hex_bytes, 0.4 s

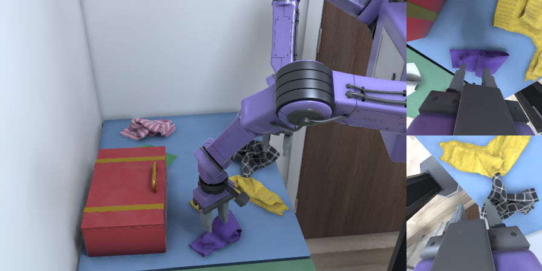R 200 771 1040, 0 100 1, -92 0 39, 48. L 16 823 801, 2 100 2, 80 -3 60, 40. Base. Camera 890, -1 57 82, 100 2 0

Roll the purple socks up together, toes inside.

8008008008008008007CA7FD9B47A3A547F079191F800800800
